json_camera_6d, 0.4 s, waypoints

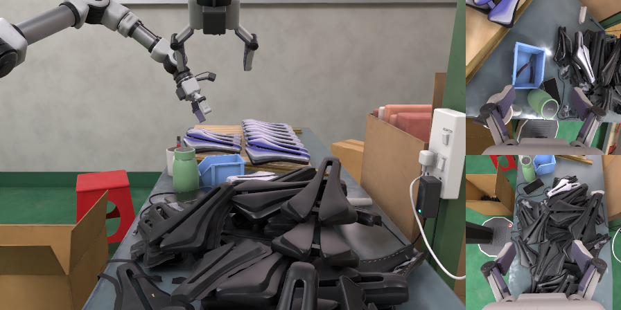R -30 -147 636, -3 64 77, 100 -1 5, 96. L -93 -127 1290, 48 88 -5, 24 -18 -95, 96. Camera 453, 0 -96 -28
{"right": {"position": [-0.030, -0.147, 0.636], "rotation": [-0.038, -0.772, 0.634, 0.999, -0.011, 0.045], "gripper": 0.096}, "left": {"position": [-0.093, -0.127, 1.290], "rotation": [0.846, -0.444, 0.294, 0.238, -0.180, -0.955], "gripper": 0.096}}

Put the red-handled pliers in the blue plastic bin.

{"done": true}
